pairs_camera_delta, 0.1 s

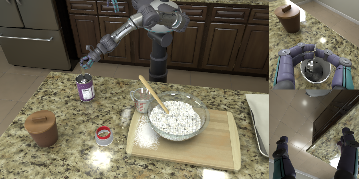R -122 -447 1312, 2 76 65, 56 53 -64, 83, tips 0 -50 96, 8 49 97, -8 49 97. L -250 -106 1120, -73 67 -8, -56 -53 64, 0, tips 0 5 84, 8 -3 85, -8 -3 85. Camera 843, -3 -76 -65

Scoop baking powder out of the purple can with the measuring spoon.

R: position x=+0 y=+0 z=+0 | L: position x=+2 y=+22 z=+17 rotation rx=-0.7 ry=+0.1 rz=-0.1 thumb thumb_x=+0 thumb_y=-14 thumb_z=-14 index index_x=+0 index_y=+13 index_z=-10 middle middle_x=+0 middle_y=+14 middle_z=-12
